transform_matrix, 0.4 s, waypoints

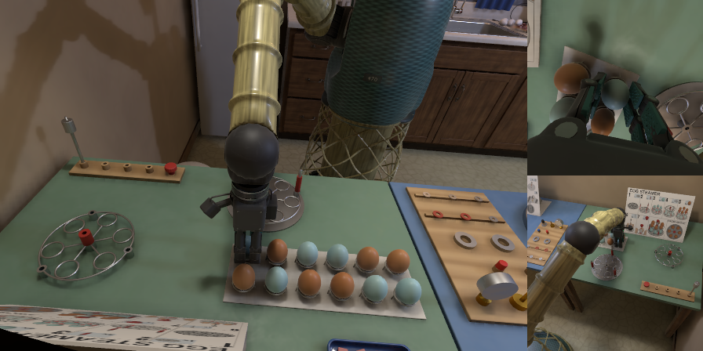R 926 -122 46, 0 0 -100, -91 -41 0, 41. Base. Camera 1285 32 541, -73 -27 -62, -39 92 6
matrix: 0.411 -0.912 -0.001 0.926 -0.912 -0.411 -0.001 -0.122 0.000 0.001 -1.000 0.046; gripper: 0.041
base: 0.000 0.000 0.000

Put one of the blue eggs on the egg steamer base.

matrix: 0.393 -0.920 0.000 0.906 -0.920 -0.393 0.000 -0.129 0.000 0.000 -1.000 0.094; gripper: 0.039
